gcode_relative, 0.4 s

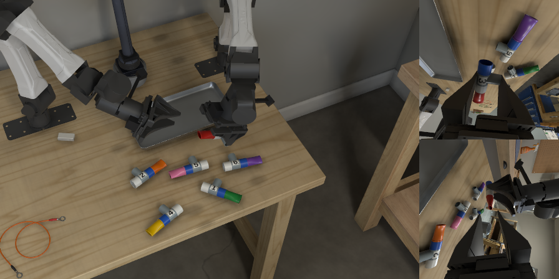R 320 4 952, 52 75 -41, 11 42 90, 34. L 393 125 898, -5 -37 -93, 100 -5 -4, 45. Camera 1245 -395 2139, -54 30 -78, 44 90 4

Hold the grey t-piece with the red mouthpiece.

T1 G91 G1 X-0.1 Y-0.3 Z-0.6 A0.0 B0.0 C0.0 S33.8
T2 G91 G1 X-1.7 Y-41.4 Z12.0 A-3.7 B-9.1 C-25.7 S40.1
